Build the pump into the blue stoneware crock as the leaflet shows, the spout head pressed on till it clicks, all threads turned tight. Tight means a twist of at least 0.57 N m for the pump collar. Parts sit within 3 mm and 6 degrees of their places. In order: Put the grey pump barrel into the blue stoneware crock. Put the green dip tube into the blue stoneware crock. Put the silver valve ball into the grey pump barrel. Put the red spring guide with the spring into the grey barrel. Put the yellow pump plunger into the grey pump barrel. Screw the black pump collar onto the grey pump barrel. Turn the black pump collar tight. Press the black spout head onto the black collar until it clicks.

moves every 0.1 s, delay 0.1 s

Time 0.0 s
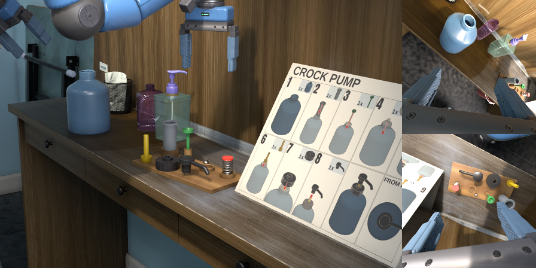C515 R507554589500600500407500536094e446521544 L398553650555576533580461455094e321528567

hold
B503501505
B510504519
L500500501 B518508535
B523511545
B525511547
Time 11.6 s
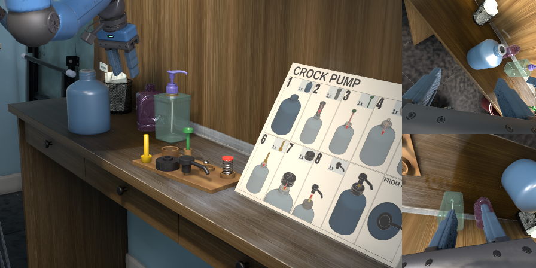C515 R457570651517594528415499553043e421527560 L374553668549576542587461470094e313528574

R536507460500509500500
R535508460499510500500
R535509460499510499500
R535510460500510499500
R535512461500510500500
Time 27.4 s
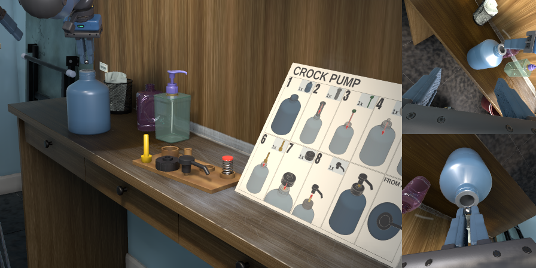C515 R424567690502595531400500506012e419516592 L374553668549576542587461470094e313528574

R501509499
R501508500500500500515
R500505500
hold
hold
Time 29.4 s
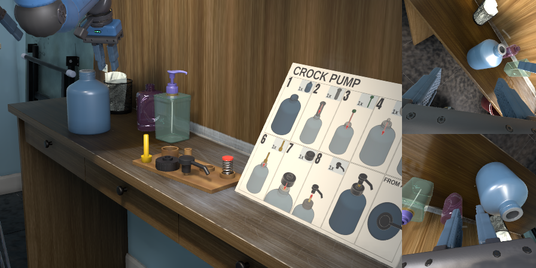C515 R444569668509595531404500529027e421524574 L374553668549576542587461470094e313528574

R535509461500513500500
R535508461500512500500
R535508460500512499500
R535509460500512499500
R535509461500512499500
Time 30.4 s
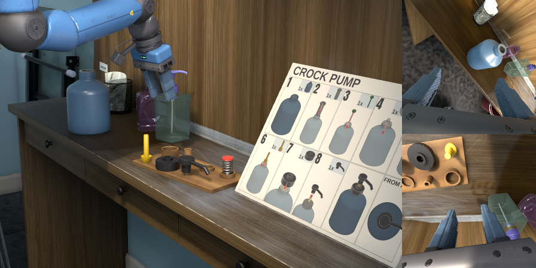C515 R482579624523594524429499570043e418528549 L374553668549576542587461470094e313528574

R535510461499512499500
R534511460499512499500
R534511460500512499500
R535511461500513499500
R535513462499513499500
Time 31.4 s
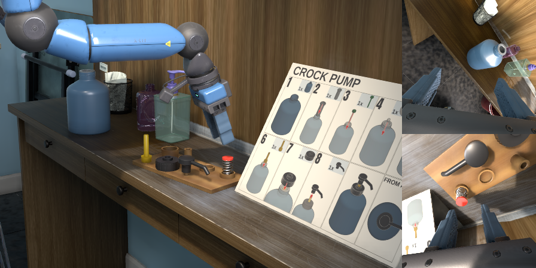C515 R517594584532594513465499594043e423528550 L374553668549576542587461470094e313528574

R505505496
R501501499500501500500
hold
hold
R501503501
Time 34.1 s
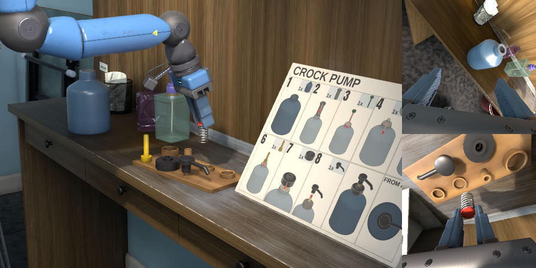C515 R504587601530594516451501587023e419528549 L374553668549576542587461470094e313528574

R466484538500489501500
R465485539500489501500
R465485539501490500500
R465485539500490500500
R465484539500489501500
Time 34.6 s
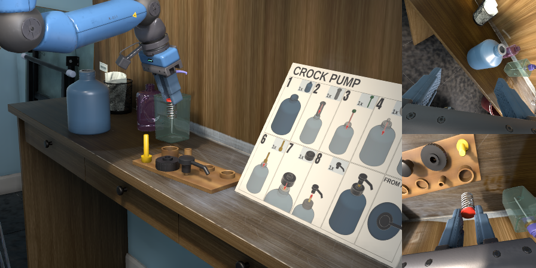C515 R485578622527594522435501576023e417528548 L374553668549576542587461470094e313528574

R465484540500489501500
R466484540501490500500
R466485539501490500500
R465484539500489501500
R465483539500489501500
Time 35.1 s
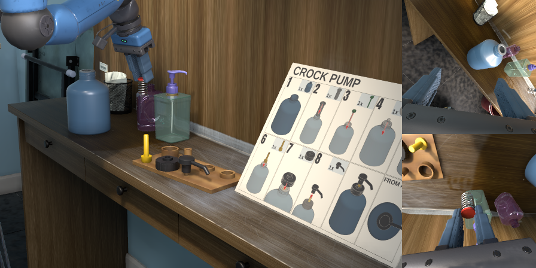C515 R468570641523594527422501563023e420527555 L374553668549576542587461470094e313528574

R466484538500490501500
R466484538500490500500
R465483538501489500500
R465484538501489501500
R465484538500490501500
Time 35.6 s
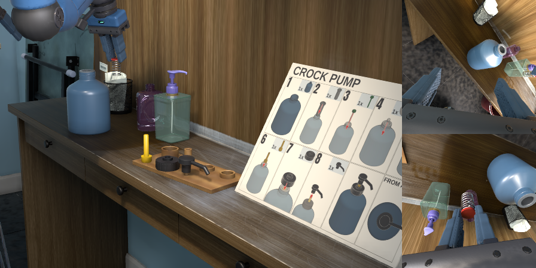C515 R448561663517594531411501546023e421525569 L374553668549576542587461470094e313528574

R465486538500490500500
R465490538500490500500
R469497534500491500500
R475504527501492500500
R483508518501494501500
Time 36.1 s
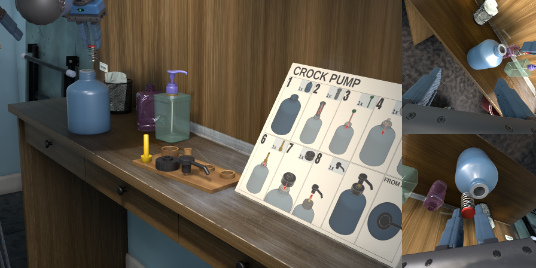C515 R430556684510594533404501529023e419519587 L374553668549576542587461470094e313528574

R490508510500497501500
R496504504
R499501501
hold
hold
R500504500
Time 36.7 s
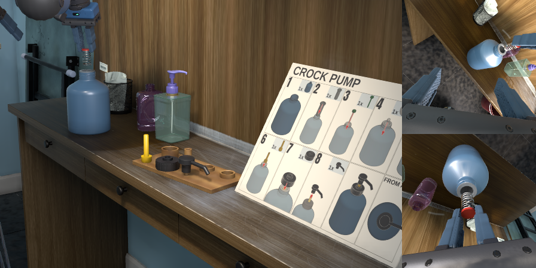C515 R424559689508594533403500523023e417517591 L374553668549576542587461470094e313528574

R500509500
R500512499
R500514499
R500517499
R500519500
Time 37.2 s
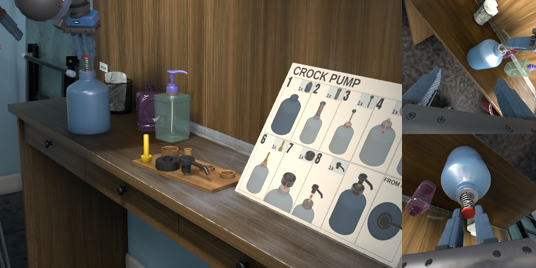C515 R424564689508594533403500523023e417517590 L374553668549576542587461470094e313528574

R500516500
R500510499500499500514
R500505499
hold
hold
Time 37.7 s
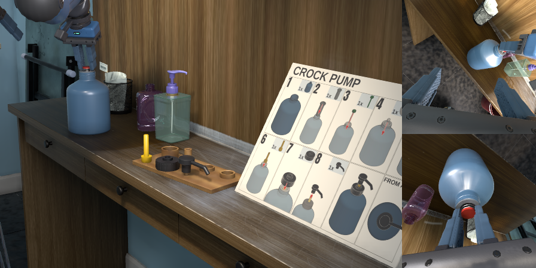C515 R424571689508594533403500522027e417518590 L374553668549576542587461470094e313528574

hold
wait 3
R500494500500501500500
R501488498500502500500
R505486491500503500500
R510489483500504500500
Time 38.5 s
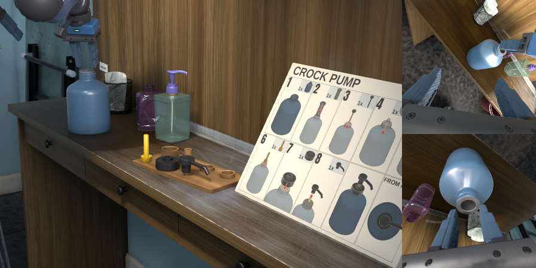C515 R424569689508594533403500524037e417518590 L374553668549576542587461470094e313528574

R516495473500507500500
R521502463500509500493
R525507457499510500500
R526509455499510500500
R526510455499510500500
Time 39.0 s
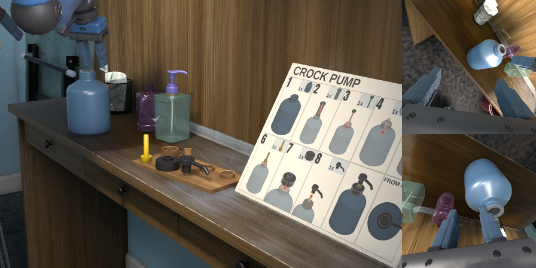C515 R434567673512594532407500537036e419524575 L374553668549576542587461470094e313528574

R526510455499510500500
R526510455499510500500
R526511455500511500500
R526511455500511500500
R526511455499510500500
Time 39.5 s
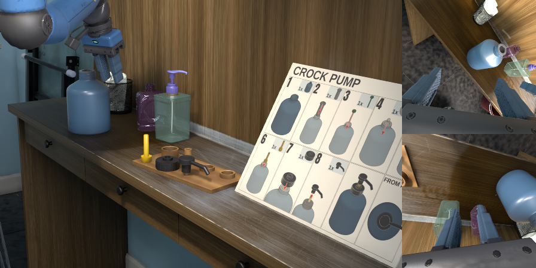C515 R448573647517594528416499554030e418528554 L374553668549576542587461470094e313528574

R526511455499510500500
R526512455499511500500
R525514456499511500500
R524517458499510499500
R521519464499509499500
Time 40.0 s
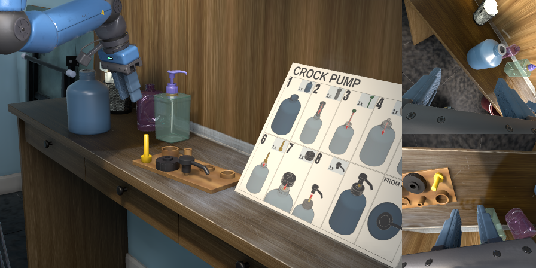C515 R461579625521595524427499569030e411527539 L374553668549576542587461470094e313528574

R516520472499507500500
R511518482500505500500
R506513491500504500500
R502507496
hold
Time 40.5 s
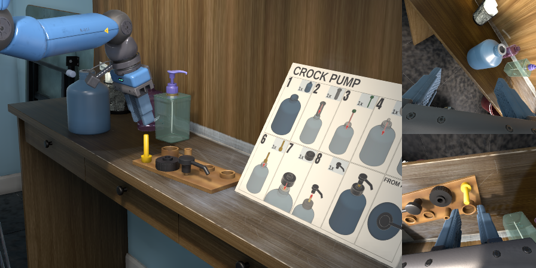C515 R470589609524595520437500578030e406526535 L374552668549576542587461470094e313528574

hold
hold
R501506500
R502514501
R503521502
R503525503
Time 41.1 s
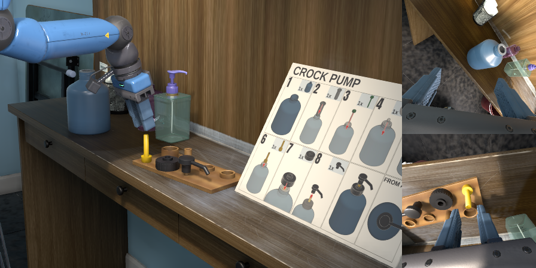C515 R471593609524595519438500579030e407526536 L374552668549576542587461470094e313528574

R503521502
R502514501
R500506501
R500501500
hold
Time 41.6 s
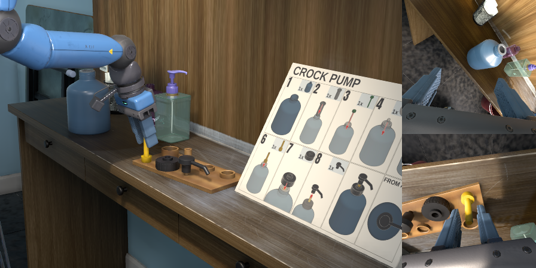C515 R472602610524595519438500579030e409527538 L374553668549576542587461470094e313528574

R500500500500500500470
hold
hold
R500500500
hold
R500500500
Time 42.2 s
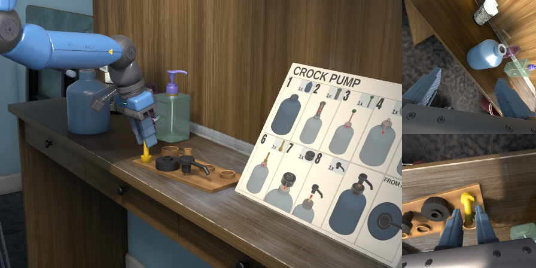C515 R472603610524595519438500579017e409527538 L374553668549576542587461470094e313528574

hold
hold
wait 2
R500493500
R499485502500498500500
R494476510500495500500
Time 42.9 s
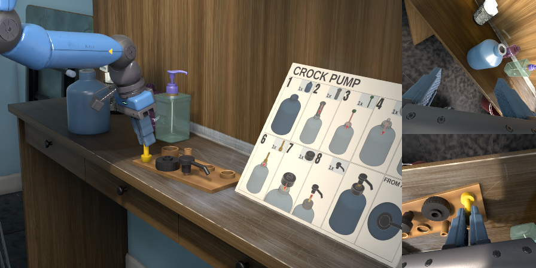C515 R472602610524595519438500579011e408527538 L374553668549576542587461470094e313528574

R488470520500493500500
R481468531500492500500
R477470538500490500500
R475473542500490500500
R474476543500490501500
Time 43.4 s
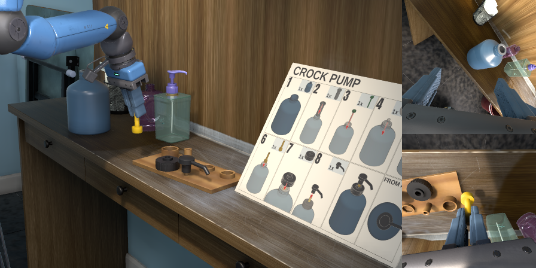C515 R464586623522595522428501569011e412527540 L374552668549576542587461470094e313528574

R474476543500490501500
R474477543500490500500
R473477544500490500500
R473476544500490501500
R474476543500490501500
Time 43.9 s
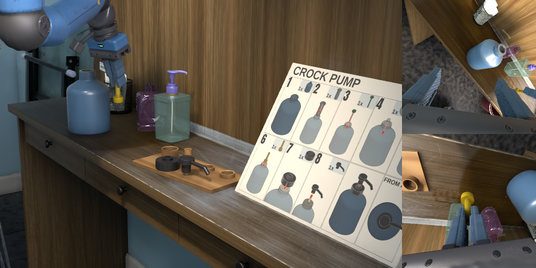C515 R450573647518595526416501555011e418527555 L374553668549576542587461470094e313528574

R475476542501489500500
R474476542501489500500
R474476542500490501500
R474477542500490500500
R475481541500491500500
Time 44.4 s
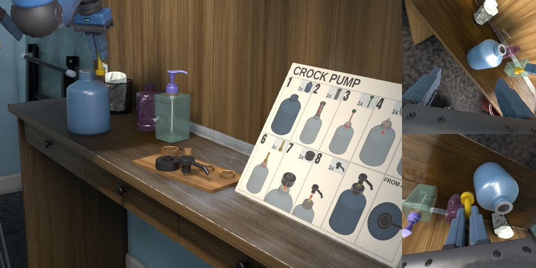C515 R437561668513595529408500539011e420523576 L374553668549576542587461470094e313528574

R478490535500492500500
R483499528501494500500
R489506518501496500500
R493509510500497501500
R497506504500498501500
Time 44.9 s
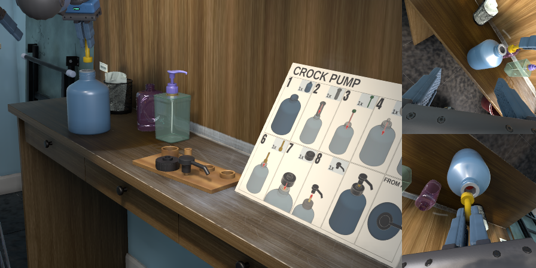C515 R425556688508595530403501524011e418516592 L374553669549576542587461470094e313528574

R500502501
hold
hold
R500504500
R500508500
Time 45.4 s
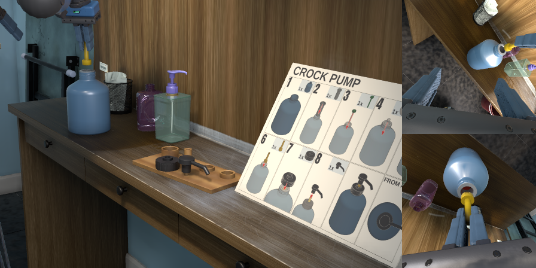C515 R424558689507595530403500523011e418516593 L374553668549576542587461470094e313528574

R500511499
R500513499
R500514500
R500515500
R500513500
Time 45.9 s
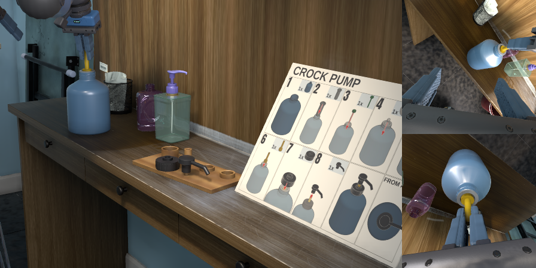C515 R424565689507595530403500523011e418516592 L374553668549576542587461470094e313528574

R500509499500500500515
R500504500
hold
hold
hold
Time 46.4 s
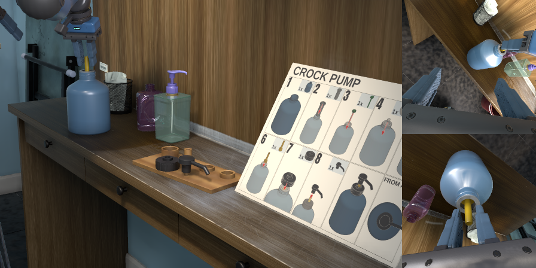C515 R424569689507595530403500523026e418516592 L374553668549576542587461470094e313528574

hold
R500493500
R500486499
R501481496500497500500
R503481491499494500500
R508487480498490500500
R513494469497487500500
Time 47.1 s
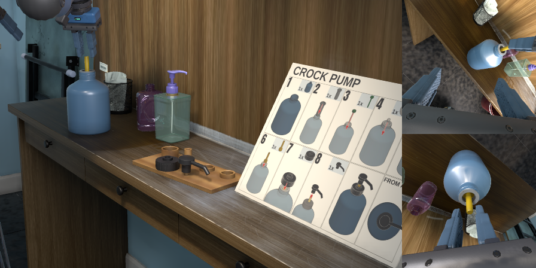C515 R425561687506595530402500518026e418517591 L374553668549576542587461470094e313528574

R518503460497484500500
R522509455498481500540
R525513454499480498540
R526514455501480497540
R527515457502480496540
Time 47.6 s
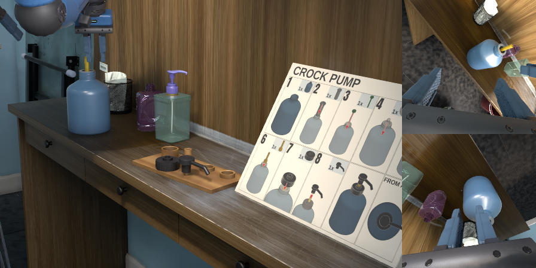C515 R435563666498596527401501486026e421524573 L374553668549576542587461470094e313528574

R528516458502480495540
R529517458501480493531
R530518458501480491500
R530518459500480490500
R530519460499481489500
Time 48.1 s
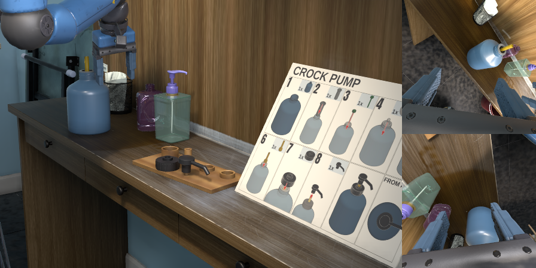C515 R451572642497596529414513450074e419528553 L374553668549576542587461470094e313528574

R531521460498481488500
R532521460497482488500
R531522459493482491500
R530523459489482494500
R530525459486482498500
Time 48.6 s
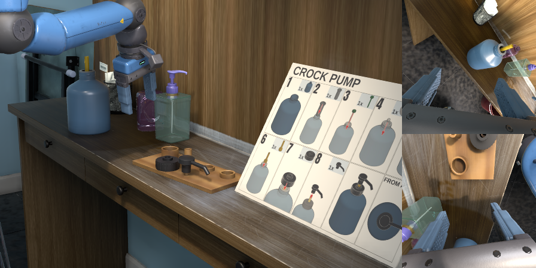C515 R468584619506597524441523423074e413528544 L374552668549576542587461470094e313528574

R528527461484481502500
R525527467486482503500
R520525474491485502500
R514519483495489501500
R509512491497493500500
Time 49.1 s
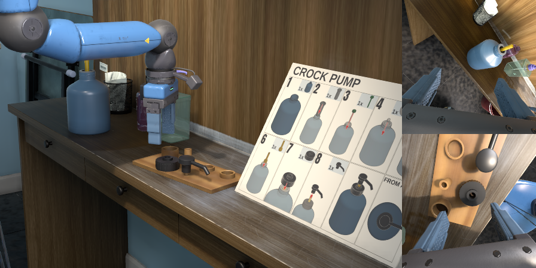C515 R482598600500600503470503405074e419528550 L375553668549576542587461470094e313528574

R504506496
hold
R500500500
hold
hold
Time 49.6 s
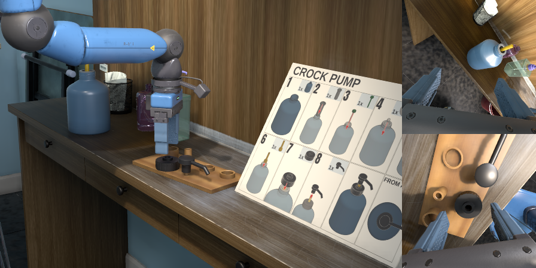C515 R484602597500600500476500403074e421528551 L374553668549576542587461470094e313528574

hold
R500505500
R500512500
R500518500
R500521500
R501518500
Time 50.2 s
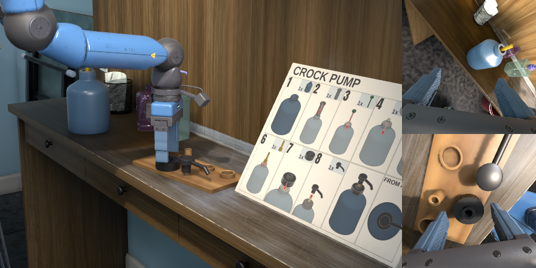C515 R484607597499600500476500403074e422528552 L374553668549576542587461470094e313528574

R501512500500500499470
R500506500
R499502500
hold
hold
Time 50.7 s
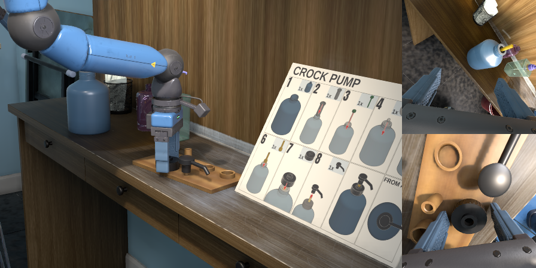C515 R484613597500600500476500403065e423527553 L374553668549576542587461470094e313528574

hold
hold
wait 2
R500493500
R500485501500499500500
R498474503501495499500
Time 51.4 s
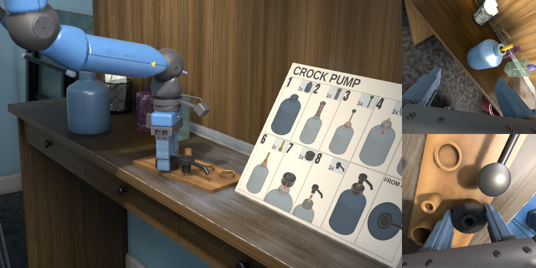C515 R484612597500600500476500403054e423527553 L374553668549576542587461470094e313528574

R496465507503490497500
R491463514505488494500
R486465521507488491500
R479468530508487490500
R474470537509486491500
